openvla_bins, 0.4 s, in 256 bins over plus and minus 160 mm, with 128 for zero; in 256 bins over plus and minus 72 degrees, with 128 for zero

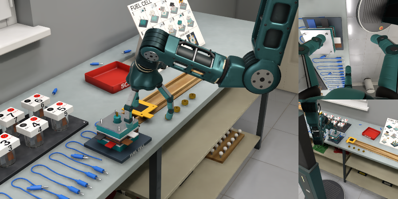R -13 40 1193, 1 88 48, 40 44 -81, 118, tips 0 -68 152, 58 34 153, -58 34 153. Base. Camera 744, 0 -88 -48

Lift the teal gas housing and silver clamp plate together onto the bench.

126 130 126 129 127 128 205 128 128 128 128 128 128 128 128 128 128 128 128
